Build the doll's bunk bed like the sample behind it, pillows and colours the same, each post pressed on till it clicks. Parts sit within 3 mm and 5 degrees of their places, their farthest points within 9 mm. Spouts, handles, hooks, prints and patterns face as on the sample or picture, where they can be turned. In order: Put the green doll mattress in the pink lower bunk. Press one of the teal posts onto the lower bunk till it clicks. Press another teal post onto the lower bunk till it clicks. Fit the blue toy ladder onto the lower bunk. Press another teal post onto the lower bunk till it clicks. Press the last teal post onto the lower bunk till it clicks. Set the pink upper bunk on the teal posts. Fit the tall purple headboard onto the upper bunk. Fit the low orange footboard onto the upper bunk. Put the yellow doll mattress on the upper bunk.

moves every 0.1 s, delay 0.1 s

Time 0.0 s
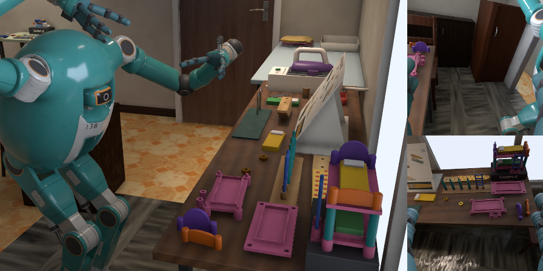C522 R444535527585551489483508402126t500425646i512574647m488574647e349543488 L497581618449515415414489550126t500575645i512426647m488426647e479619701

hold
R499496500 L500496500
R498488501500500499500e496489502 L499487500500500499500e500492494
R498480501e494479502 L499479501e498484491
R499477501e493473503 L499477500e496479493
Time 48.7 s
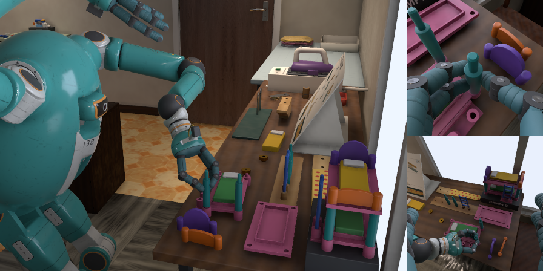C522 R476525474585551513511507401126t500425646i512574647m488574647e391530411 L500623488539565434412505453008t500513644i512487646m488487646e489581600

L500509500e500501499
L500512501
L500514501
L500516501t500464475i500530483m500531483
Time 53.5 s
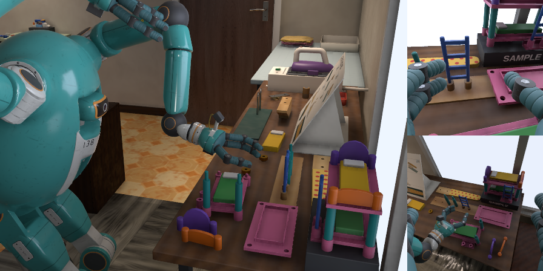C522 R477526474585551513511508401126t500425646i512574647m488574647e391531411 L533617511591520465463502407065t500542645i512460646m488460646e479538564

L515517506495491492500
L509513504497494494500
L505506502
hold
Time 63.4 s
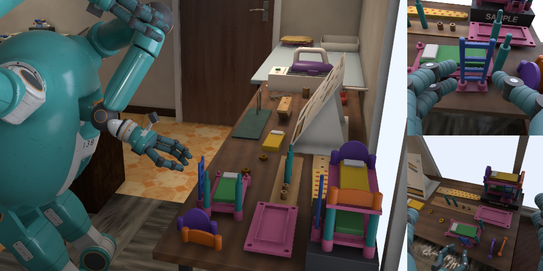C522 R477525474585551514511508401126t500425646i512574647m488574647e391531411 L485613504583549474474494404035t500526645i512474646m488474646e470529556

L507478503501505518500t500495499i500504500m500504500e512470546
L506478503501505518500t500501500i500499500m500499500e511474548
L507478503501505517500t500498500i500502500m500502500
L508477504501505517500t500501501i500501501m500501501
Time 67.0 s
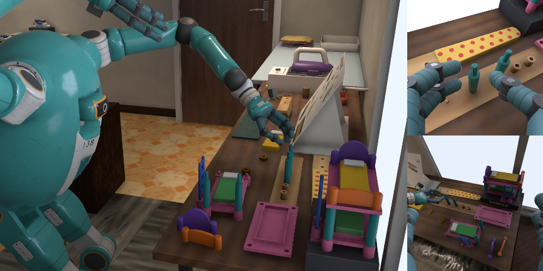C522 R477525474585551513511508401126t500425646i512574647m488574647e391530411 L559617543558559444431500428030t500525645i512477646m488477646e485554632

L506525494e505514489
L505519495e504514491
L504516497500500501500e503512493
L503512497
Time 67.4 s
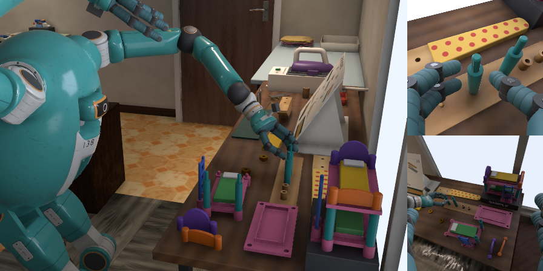C522 R477525474585551513511507401126t500425646i512574647m488574647e391530411 L561626541558559444431500428030t500525645i512477646m488477646e487560628

L501507498
hold
hold
Lt500497500i500503500m500503500
Lt500496500i500504500m500504500
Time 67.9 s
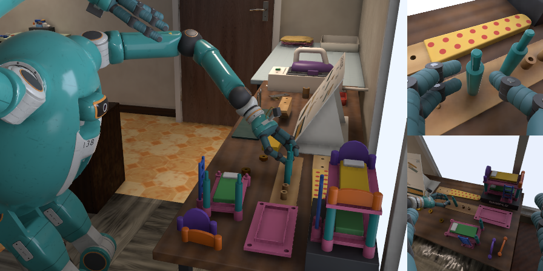C522 R477525474585551513511507401126t500425646i512574647m488574647e391530411 L561628540558559444431499428029t500524645i512477646m488478646e487561627

Lt500496500i500504500m500504500
Lt500496500i500504500m500504500
Lt500496500i500504500m500504500
Lt500496500i500504500m500504500
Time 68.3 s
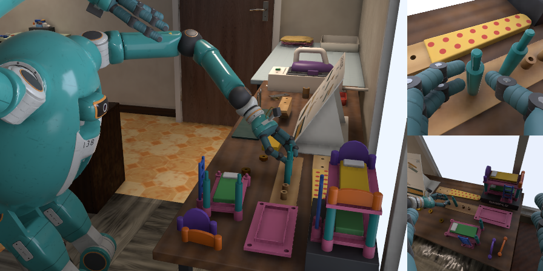C522 R477525474585551513511508401126t500425646i512574647m488574647e391530411 L561628540558559444431499428019t500519645i512482646m488483646e487561627

Lt500496500i500504500m500504500
Lt500496500i500504500m500504500
Lt500501500i500501500m500504500
Lt500494497i500505498m500504498
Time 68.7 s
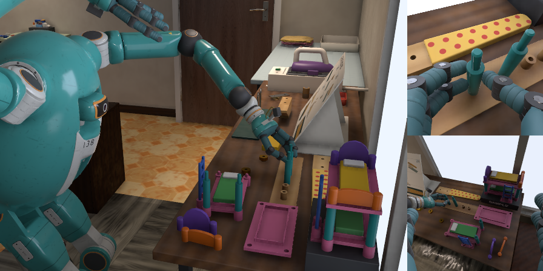C522 R477525474585551513511508401126t500425646i512574647m488574647e391530411 L561628540558559444431499428014t500516646i512485647m488486647e487561627

Lt500478489i500517493m500516493
Lt500465478i500527486m500526486
Lt500463476i500530484m500529484
L500495500t500465476i500531483
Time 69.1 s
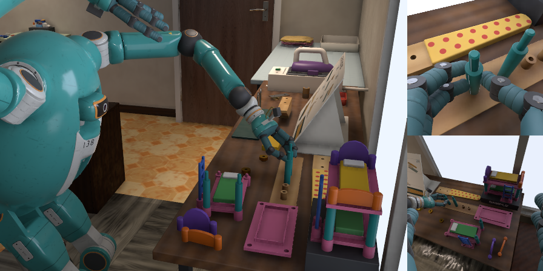C522 R477525474585551513511508401126t500425646i512574647m488574647e391530411 L561628541558560444431499428009t500512644i512486646m488487646e487561627

L501490500t500466477
L501486500
L500485500
L500485500
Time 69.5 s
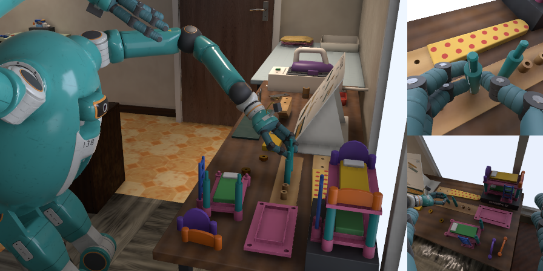C522 R477525474585551513511508401126t500425646i512574647m488574647e391530411 L561622540558559444431499428008t500512643i512486646m488487646e487557627

L500488500
L500492500
hold
hold
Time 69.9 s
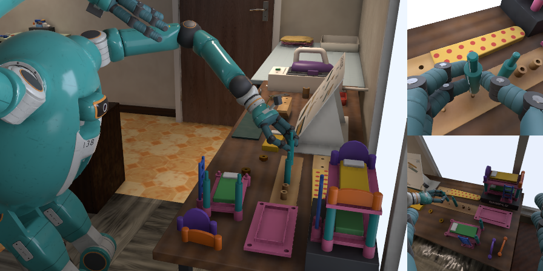C522 R477525474585551513511508401126t500425646i512574647m488574647e391530411 L561619541558560444431499428008t500512643i512486646m488487646e487554628

hold
L500490500501502500500
L499480500501503500500
L497470498501504500500
L491468497502505501500
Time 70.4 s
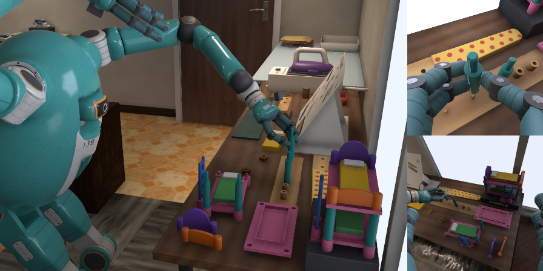C522 R477525474585551513511508401126t500425646i512574647m488574647e391530411 L561614540556560443429500430008t500512643i512486646m488487646e486545626

L482470493502506500500e492470501
L470479489502507500500
L460487485502508501500
L455489482502508500500
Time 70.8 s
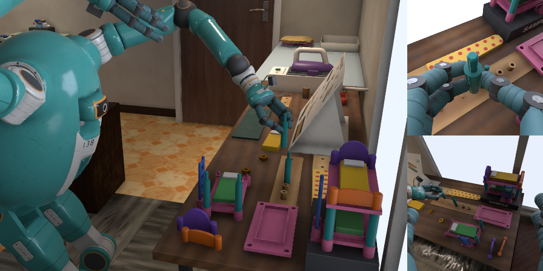C522 R477525474585551513511508401126t500425646i512574647m488574647e391531411 L551602537550562440422502437008t500512643i512486646m488487646e483536628

L455494482502508500500t500467478i500532482m500530483
L460499485501507500500
L471508489500506501500
L481519493500506501500
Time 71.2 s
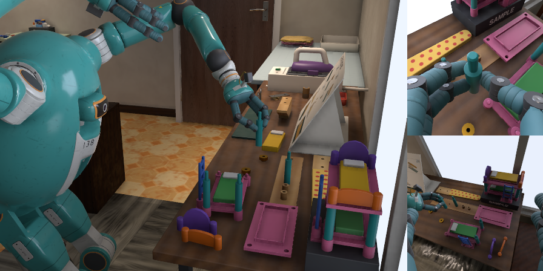C522 R476525474585551513511508401126t500425646i512574647m488574647e391531411 L533601530544563436416503446008t500512643i512486646m488487646e482537631

L490530496501506500500e506516497
L496536498501505500500e507519496
L499531499500504500500
L499523500
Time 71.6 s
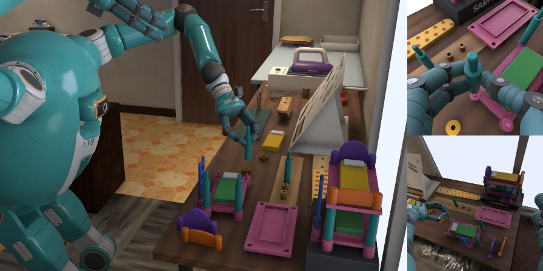C522 R477525474585551513511508401126t500425646i512574647m488574647e391530411 L529613528538564434412504453008t500512643i512486646m488487646e484544630

L500511500
L500504501
hold
hold
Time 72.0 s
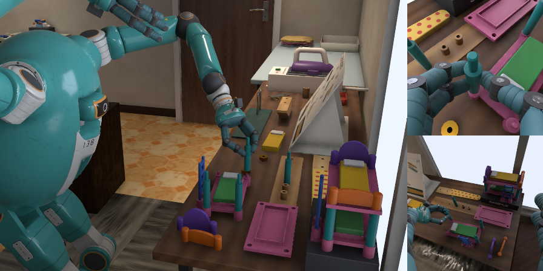C522 R477525474585551513511508401126t500425646i512574647m488574647e391530411 L529618528538564433412504453008t500512643i512486646m488487646e485548630

hold
L500502499501500500500
L500504499
L500505498501499501500
L500506499501499501500
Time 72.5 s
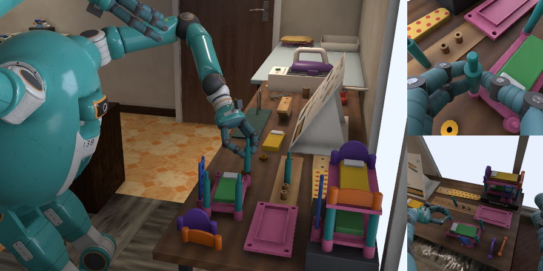C522 R477525474585551513511508401126t500425646i512574647m488574647e391530411 L529619528538565434412504453008t500512643i512486646m488487646e485548629

L500506499
L500506500
L500505500
L500506500
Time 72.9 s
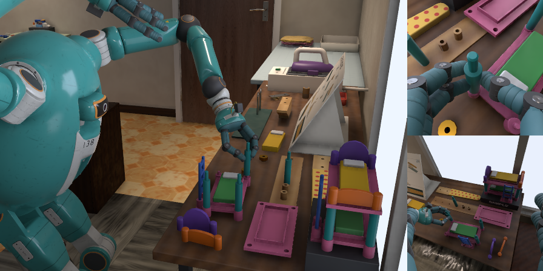C522 R477525474585551513511508401126t500425646i512574647m488574647e391530411 L529621528538565434412504453008t500512643i512486646m488487646e486550629

L500506500t500467479
L500506500
L500506500
L500508501
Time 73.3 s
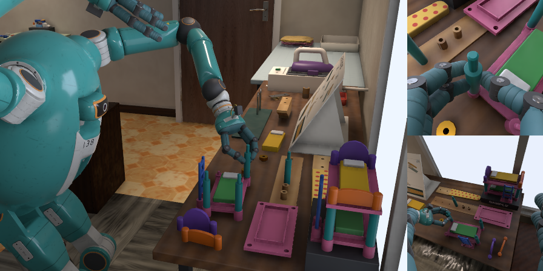C522 R476525474585551513511507401126t500425646i512574647m488574647e391530411 L529623527538565434412504453008t500512643i512486646m488487645e486552629

L500511501
L500513501
L500515501
L500517501t500466477i500530484m500529485
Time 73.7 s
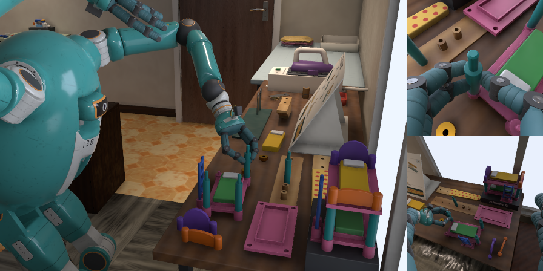C522 R476525474585551513511507401126t500425646i512574647m488574647e391530411 L529623527539564433412504453008t500512643i512486646m488488645e486553630

L500519502
hold
hold
hold
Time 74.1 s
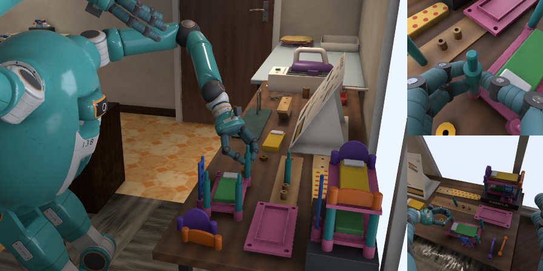C522 R476525474585551513511507401126t500425646i512574647m488574647e391531411 L529624527539564433412505453008t500512643i512486646m488487645e486554630

hold
hold
L500513501t500480490i500518493m500517493
L500509501501500501500t500498500i500502500m500502500
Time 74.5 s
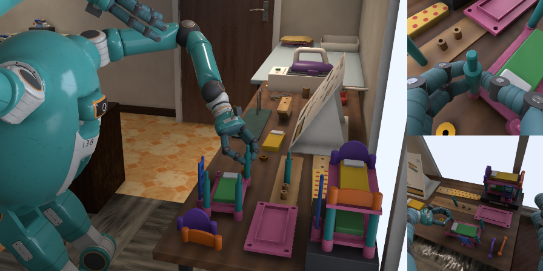C522 R476525474585551513511507401126t500425646i512574647m488574647e391531411 L529623527539564433412505453008t500512643i512485646m488487645e486554630

L500505500t500499500i500501500m500501500
L500501500500500500500t500500499i500500499m500501500
L500499499t500501499i500499499m500499499
Lt500502499i500498499m500497499
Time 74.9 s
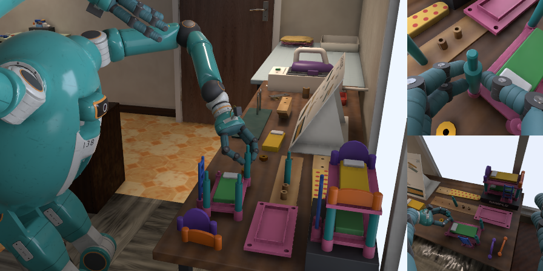C522 R477525474585551513511508401126t500425646i512574647m488574647e391531411 L529624528539564434412505453013t500515644i512483646m488486646e486554630

Lt500506501i500495500m500493500
Lt500508501i500494500m500492501
Lt500506502i500496501m500495502
L500499501i500499500m500498501
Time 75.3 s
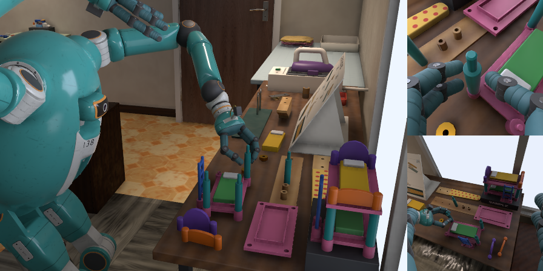C522 R476525474585551513511507401126t500425646i512574647m488574647e391530411 L529623527539564433412505453026t500522644i512478646m488478646e486554630

L499491503
L497481506e495479506
L495470509e492469507
L494463511e488464511
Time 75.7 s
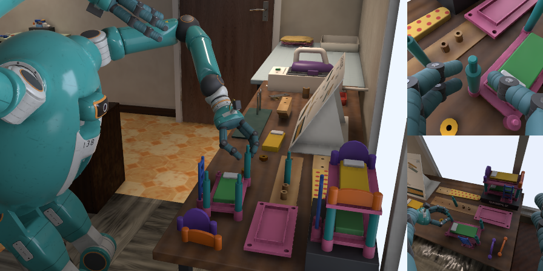C522 R477525474585551513511508401126t500425646i512574647m488574647e391530411 L528616530539564433412505453028t500523645i512478646m488478647e484546632

L494463511e487465510
Re500500500 L496468509t500501500i500499500m500499500e487470507
L505478505500497501500e493480500
L517488501499494501500e499491496
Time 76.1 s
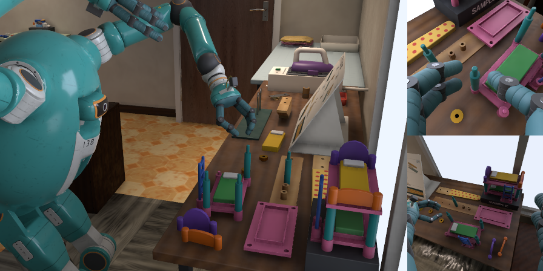C522 R476525474585551513511508401126t500425646i512574647m488574647e391530411 L526603533539564434412505453028t500523645i512478646m488477647e480536635

L532496498498490500500e506504491
L542505496498487500500e512515486
Re500501500 L544517496497486500500e515527484
L541521496496486499500
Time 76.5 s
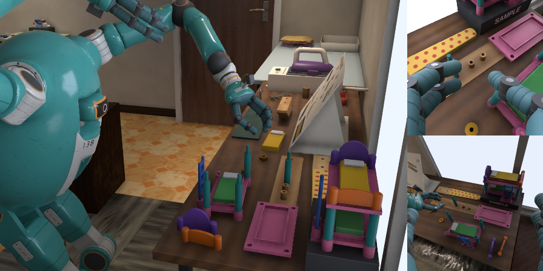C522 R477525474585551513511508401126t500425646i512574647m488574647e391531411 L543604532550562439422502437029t500524645i512477646m488477647e483539630

L531523498497488499500
L520519499497492499500
L510510499498496499500
hold
